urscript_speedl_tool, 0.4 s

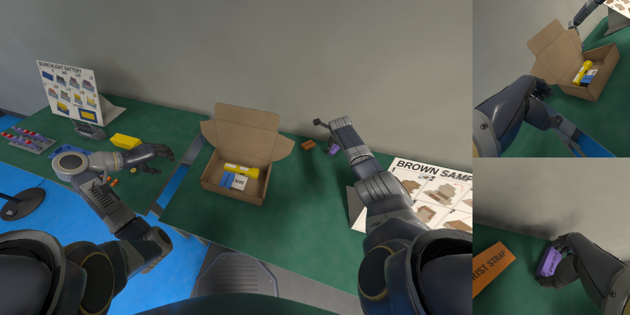R 500 626 538, 9 99 -10, 73 0 68, 67, tips 16 8 125, 21 90 126, 4 89 125, -13 89 121, -27 88 109. L -265 481 331, 34 91 25, -72 42 -55, 50, tips 15 -14 125, 21 -79 125, 4 -79 125, -12 -80 122, -27 -82 109. Base. Head 0 53. Camera 645, 0 80 60, 100 0 0

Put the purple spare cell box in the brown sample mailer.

speedl(in_tool([-0.017, -0.073, -0.132, 0.00, 0.00, -0.01]), a=5) # right
rq_move(115) # right
set_thumb([0.000, 0.000, 0.000]) # right
set_index([0.000, 0.000, 0.000]) # right
set_middle([0.000, 0.000, 0.000]) # right
set_ring([0.000, 0.000, 0.000]) # right
set_little([0.000, 0.000, 0.000]) # right
speedl(in_tool([0.000, 0.000, 0.000, 0.00, 0.00, 0.00]), a=5) # left
rq_move(123) # left
set_thumb([0.000, 0.000, 0.000]) # left
set_index([0.000, 0.000, 0.000]) # left
set_middle([0.000, 0.000, 0.000]) # left
set_ring([0.000, 0.000, 0.000]) # left
set_little([0.000, 0.000, 0.000]) # left
set_base([0.000, 0.000, 0.000])
set_head([0.00, 0.00])
